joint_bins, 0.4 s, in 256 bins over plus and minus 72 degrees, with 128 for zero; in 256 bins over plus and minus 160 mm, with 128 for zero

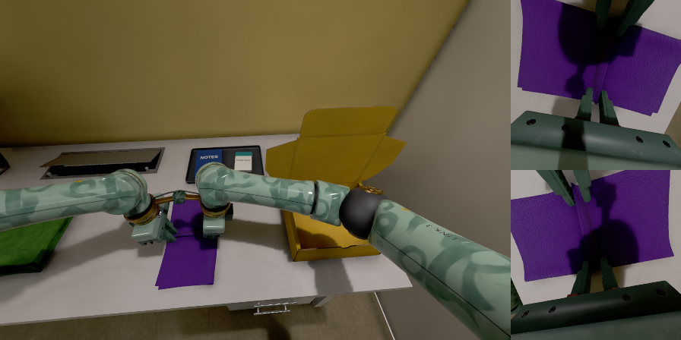R joints 66 2 -79 82 88 -100 15, 439 89 15, -1 18 -98, 100 2 -1, 18. L joints 85 51 -103 111 96 -72 -7, 435 201 16, -1 -17 -99, -100 -1 1, 13. Torso joints 265. Base. Head -5 48. Camera 175 -7 549, 67 -6 -74, -9 -100 0

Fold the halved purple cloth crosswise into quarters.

128 129 128 129 127 128 129 14 128 128 128 128 127 128 129 14 128 128 128 128 128 128
